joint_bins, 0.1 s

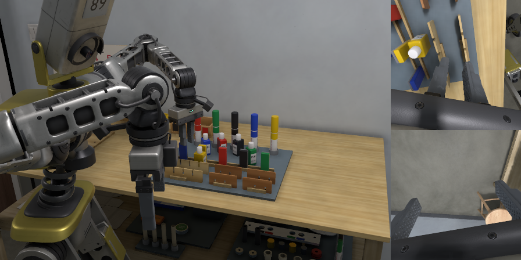R joints 9 110 12 119 118 -98 32, 302 -364 1127, 0 0 -100, 0 100 0, 110. L joints 121 71 -123 135 -86 80 19, 306 257 969, -1 0 -100, -67 -74 1, 22. Torso joints 423. Base. Camera 423 -987 1524, -7 92 -38, 100 6 -4

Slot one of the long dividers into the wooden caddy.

128 127 127 129 127 129 128 255 113 137 137 127 120 131 135 50 130 128 128 128
